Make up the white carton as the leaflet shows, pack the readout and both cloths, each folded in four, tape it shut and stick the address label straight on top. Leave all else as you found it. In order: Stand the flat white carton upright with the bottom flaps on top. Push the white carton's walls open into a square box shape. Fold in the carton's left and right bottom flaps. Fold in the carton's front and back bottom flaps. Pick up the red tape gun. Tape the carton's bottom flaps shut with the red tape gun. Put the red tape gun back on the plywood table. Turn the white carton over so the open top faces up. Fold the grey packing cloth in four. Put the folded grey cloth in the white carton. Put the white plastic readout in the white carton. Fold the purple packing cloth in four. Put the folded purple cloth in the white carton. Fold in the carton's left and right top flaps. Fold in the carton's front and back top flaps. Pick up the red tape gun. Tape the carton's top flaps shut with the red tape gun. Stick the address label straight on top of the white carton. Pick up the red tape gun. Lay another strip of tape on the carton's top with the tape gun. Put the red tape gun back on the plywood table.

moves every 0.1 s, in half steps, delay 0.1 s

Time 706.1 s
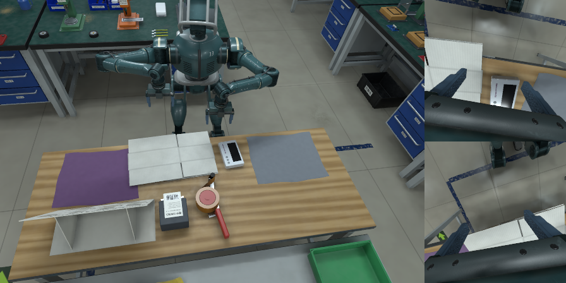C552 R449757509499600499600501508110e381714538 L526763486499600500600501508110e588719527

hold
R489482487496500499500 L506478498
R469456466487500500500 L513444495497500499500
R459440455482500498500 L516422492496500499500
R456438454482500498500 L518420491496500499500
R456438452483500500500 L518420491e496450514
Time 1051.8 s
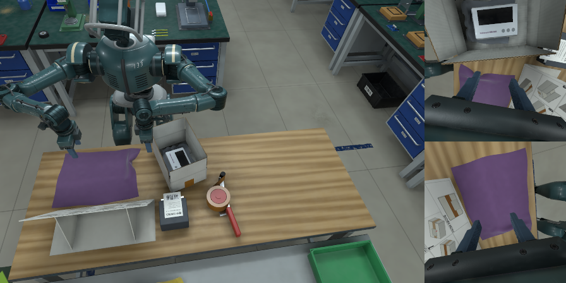C552 R372738419500600500489500599058e308699456 L446737428500600500512500401058e515692456

B500476494
B501477494
B501479494
B500481495
B500483496
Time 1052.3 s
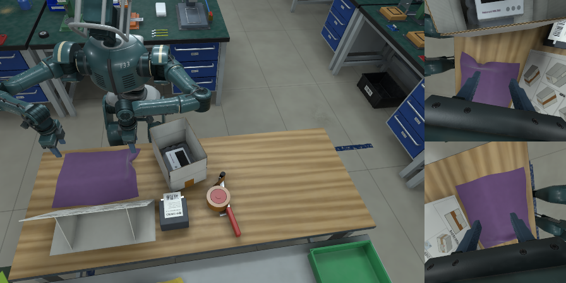C552 R356738419500600500491500600058e293699458 L431738426500600500509500400058e500692453

B501485496
B501487496
B500489497
B500491498
B500492498
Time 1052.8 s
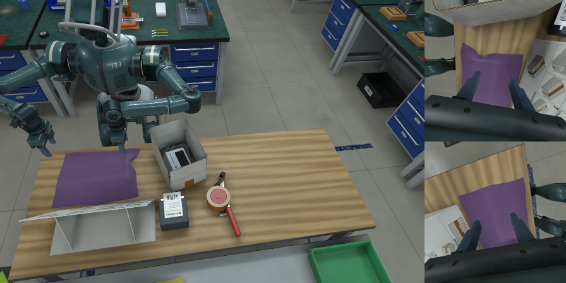C552 R347738420500600500492500600058e284699459 L421738426500600500508500400058e491692451

B500495499
B500497499
hold
hold
R501528497500498500500 L492528501
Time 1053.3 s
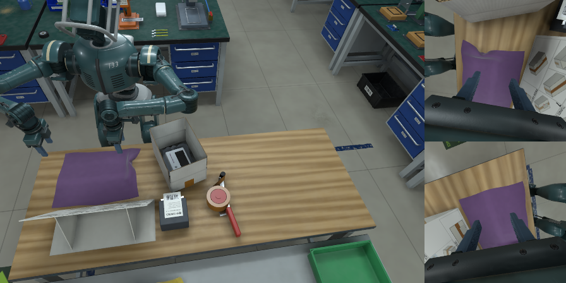C552 R344738420500600500493500600058e281699460 L418738426500600500507500400058e488692451

R503556497 L485556501500498500500
R502566495500498500500 L483568500500496500500
R502564495500496500500 L483566500500496500500
R505564496500496500500 L482564502
R505564496 L482564502500498500500e485542493
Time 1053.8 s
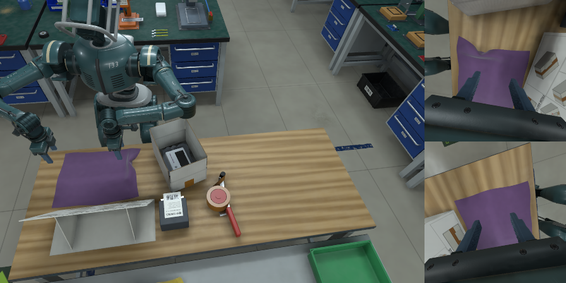C552 R344751419500600500491500600058e282705460 L415751426500600500509500400058e486699449

R502560495500498500500 L483562500500496500500e485586499
R502556495500496500500 L485558499e485600505
R505558496 L485560501500496500500e484580508
R505560496498496501500 L484562502e484560508
R503564497 L481566500498498501500e484552508
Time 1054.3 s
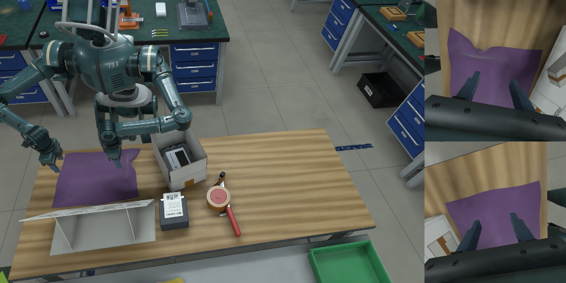C552 R345768417500600501488499599058e283712460 L410768426500600501512501401058e481718449

R503564497499498498500 L483564500498498501500e484544508
R503544497 L490544501500498500500
R502516499500498500500 L496518501
hold
hold
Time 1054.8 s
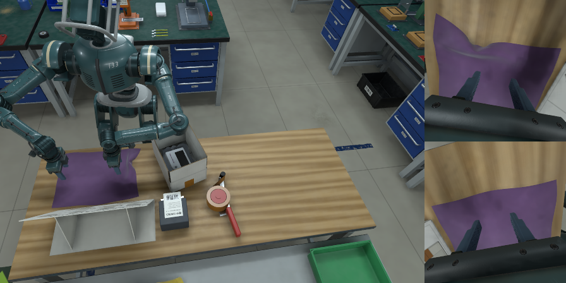C552 R346781416500600500486500599058e285718460 L407781426500600500514500401058e478728450

L499500498500544500500
L499500498500586500500
L500498500500600500500
L500498500498602501500
L500500500498602501500
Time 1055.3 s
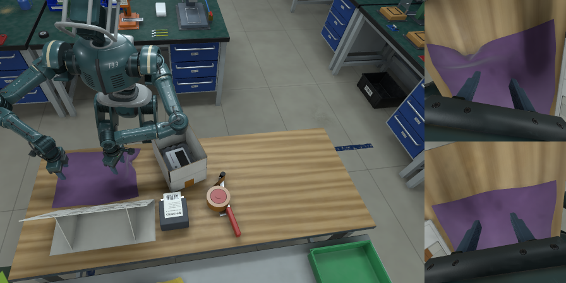C552 R346781417500600500486500599058e285718460 L407781426500600500463500407058e478725449

L501500502500602500500
L500500500500604500500
L502500499500602500500
L502500499500602500500
L500500500500602500500
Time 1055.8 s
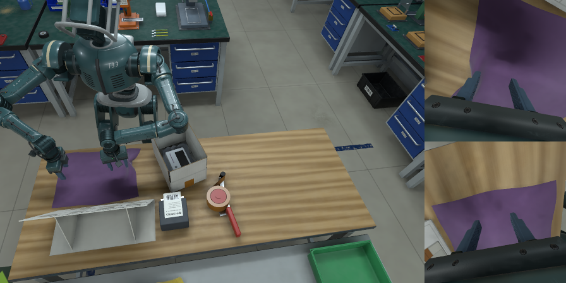C552 R346781417500600500486500599058e285717460 L407781426500600500402500478058e478721448

L500500500500602500500
L500500500500602500500
L500500500500602500500e501482496
L500500500500602500500
L498500501501604502500
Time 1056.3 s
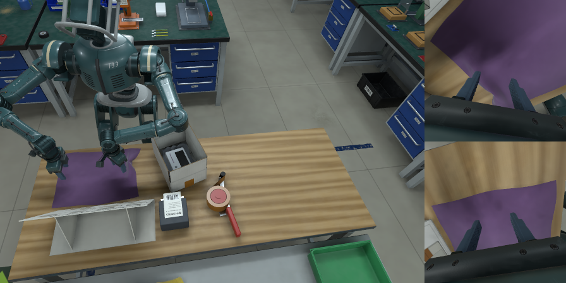C552 R346781417500600500486500599058e285717460 L407781426500600500427500569058e478717447

L500500500501594502500
L502500499500558500500
L500500500
hold
hold
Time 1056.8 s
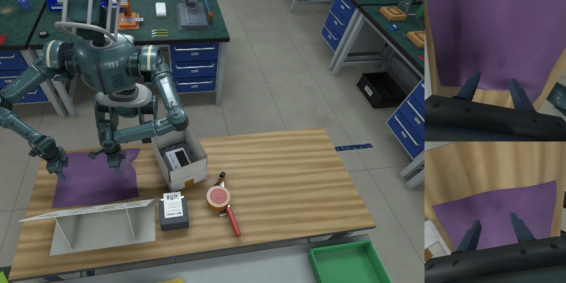C552 R346781417500600500486500599058e285717460 L407781426500600500485500599058e478715447

R497514499 L503514501
R496526499 L504526501
R496532499 L506532500500500500500
R498532501 L506532498
R496532501 L504532501
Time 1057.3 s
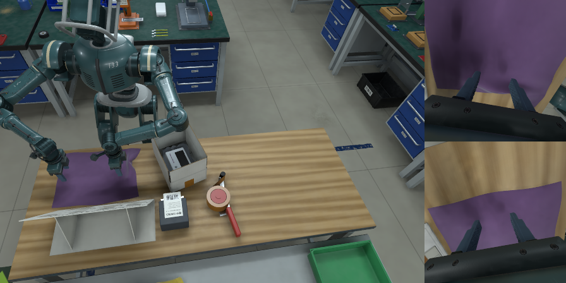C552 R345785416500600500486500599058e285719460 L408786426500600500485500599058e478717447

R496528499 L504530501
R498520501 L503522501
R500512500 L500512500
R500510500 L500508500
R500508500 L500508500
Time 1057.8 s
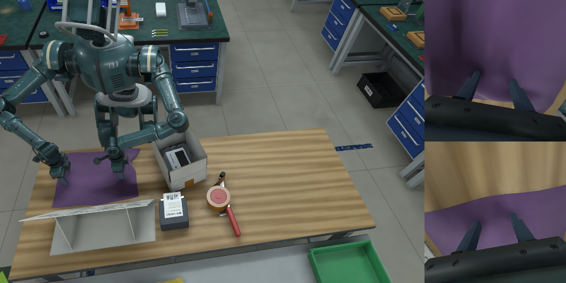C552 R345792416500600500486500599058e286722461 L408793426500600500485500599058e478721448

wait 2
L500500500
hold
R500502500
L500502500
R500504500 L500504500
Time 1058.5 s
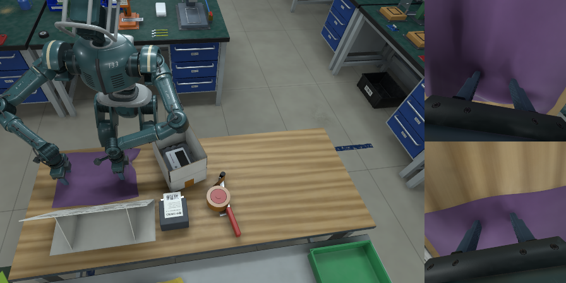C552 R345793416500600500486500599058e286723461 L408794426500600500485500599058e478721448

L500502500500502500500
hold
hold
L500502500
L500504500
hold
L500504500
hold
hold
hold
R500504500
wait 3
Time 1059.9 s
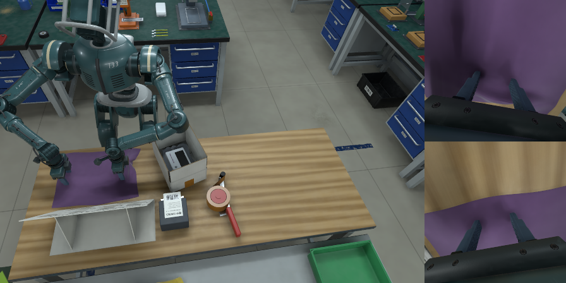C552 R345793416500600499486501599058e286723461 L408794426500600500485500599058e478722448

R500504500502500499496 L500504500500500500493
R498504501
hold
L500504500
R498504501501500502495 L500504500500500500497
hold
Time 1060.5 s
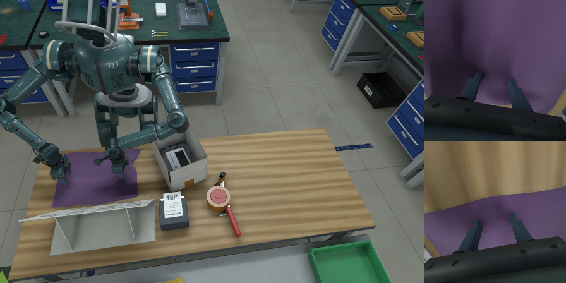C552 R345793416501600499486501599054e286723461 L408794426500600500485500599051e478722448

L498504501
R499504503502500499496 L498504501500500500495
hold
R496504501
hold
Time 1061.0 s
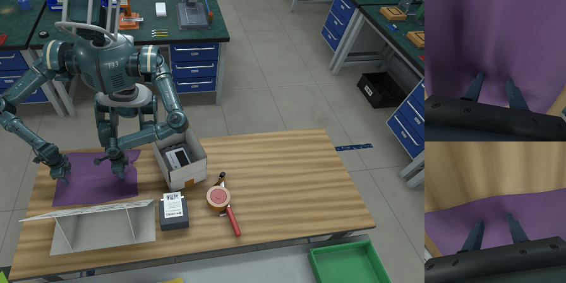C552 R345793416501600499486501599045e286723461 L408794426500600499486501599044e477722448

hold
R498504501501500502495 L500504500502498499496
hold
L497504499500500500500
hold
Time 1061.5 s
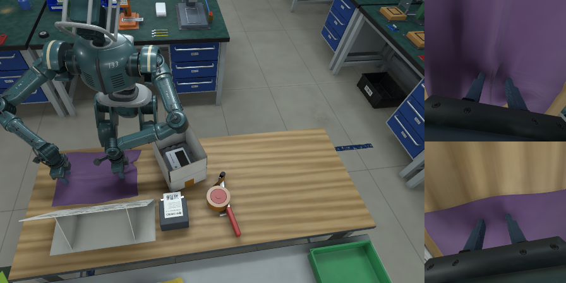C552 R345793416500600499486501599040e286723461 L408794426500600500485500599040e477722448

L500504500
R499504503503500501494 L500504500500500500495
Re501496497
R498504501
hold
